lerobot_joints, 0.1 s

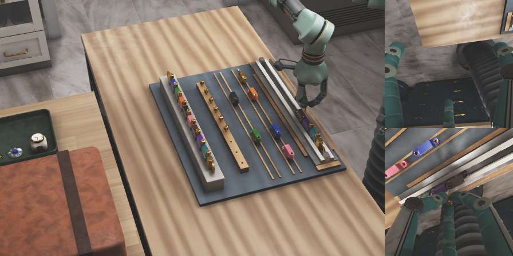R joints 92 56 -92 128 -124 107 30, 388 -250 999, 0 0 -100, -99 -14 0, 7, tips 0 -10 146, 10 5 146, -11 6 147. L joints 112 30 -92 87 -114 124 -74, 519 153 1175, 0 0 -100, 0 -100 0, 142, tips 0 82 147, 71 -41 147, -71 -41 147. Torso joints 411. Base. Camera 1487 592 2136, -46 -57 -67, -77 64 -2
{"right_j1.pos": 92.3, "right_j2.pos": 56.3, "right_j3.pos": -92.5, "right_j4.pos": 128.3, "right_j5.pos": -124.0, "right_j6.pos": 107.5, "right_j7.pos": 29.8, "right_grip.pos": 5, "right_thumb_x.pos": 0.0, "right_thumb_y.pos": -10.3, "right_thumb_z.pos": 146.3, "right_index_x.pos": 9.6, "right_index_y.pos": 5.5, "right_index_z.pos": 146.5, "right_middle_x.pos": -11.1, "right_middle_y.pos": 6.2, "right_middle_z.pos": 146.8, "left_j1.pos": 112.0, "left_j2.pos": 29.8, "left_j3.pos": -92.2, "left_j4.pos": 87.4, "left_j5.pos": -114.3, "left_j6.pos": 123.5, "left_j7.pos": -74.2, "left_grip.pos": 100, "left_thumb_x.pos": 0.0, "left_thumb_y.pos": 82.0, "left_thumb_z.pos": 146.6, "left_index_x.pos": 71.1, "left_index_y.pos": -41.1, "left_index_z.pos": 146.5, "left_middle_x.pos": -71.1, "left_middle_y.pos": -41.0, "left_middle_z.pos": 146.5, "t1.pos": 410.5, "forward.pos": 0.0, "left.pos": 0.0, "turn_left.pos": 0.0}

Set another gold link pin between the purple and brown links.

{"right_j1.pos": 90.5, "right_j2.pos": 56.3, "right_j3.pos": -93.1, "right_j4.pos": 128.2, "right_j5.pos": -125.4, "right_j6.pos": 106.1, "right_j7.pos": 30.5, "right_grip.pos": 6, "right_thumb_x.pos": 0.0, "right_thumb_y.pos": 7.7, "right_thumb_z.pos": 135.3, "right_index_x.pos": -13.3, "right_index_y.pos": -8.5, "right_index_z.pos": 129.5, "right_middle_x.pos": 12.8, "right_middle_y.pos": -6.8, "right_middle_z.pos": 129.8, "left_j1.pos": 112.0, "left_j2.pos": 29.8, "left_j3.pos": -92.2, "left_j4.pos": 87.3, "left_j5.pos": -114.3, "left_j6.pos": 123.5, "left_j7.pos": -74.2, "left_grip.pos": 100, "left_thumb_x.pos": 0.0, "left_thumb_y.pos": 82.0, "left_thumb_z.pos": 146.6, "left_index_x.pos": 71.1, "left_index_y.pos": -41.1, "left_index_z.pos": 146.5, "left_middle_x.pos": -71.1, "left_middle_y.pos": -41.0, "left_middle_z.pos": 146.5, "t1.pos": 410.5, "forward.pos": 0.0, "left.pos": 0.0, "turn_left.pos": 0.0}
